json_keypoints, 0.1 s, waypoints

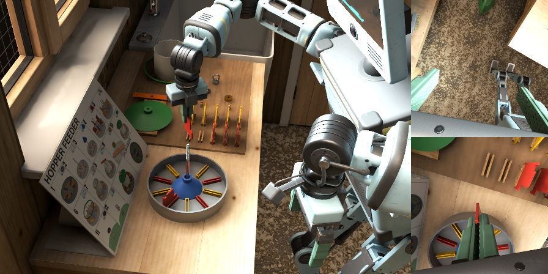R 493 -251 151, -1 1 -100, -97 -25 1, 3. L 359 376 397, 0 0 -100, 0 -100 0, 110. Base. Camera 633 862 1082, -13 -73 -67, -99 15 4
{"right": {"points": [493.6, -251.5, 271.1, 503.9, -247.9, 151.1, 481.3, -253.8, 151.2]}, "left": {"points": [358.9, 375.8, 517.2, 359.2, 310.8, 397.2, 359.0, 440.8, 397.2]}, "base": [0.0, 0.0, 0.000]}

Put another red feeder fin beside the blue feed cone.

{"right": {"points": [534.4, -200.0, 270.8, 542.7, -193.6, 150.8, 526.2, -205.4, 150.8]}, "left": {"points": [358.3, 375.3, 516.9, 358.6, 310.4, 396.9, 358.5, 440.4, 396.9]}, "base": [0.0, 0.3, 0.000]}
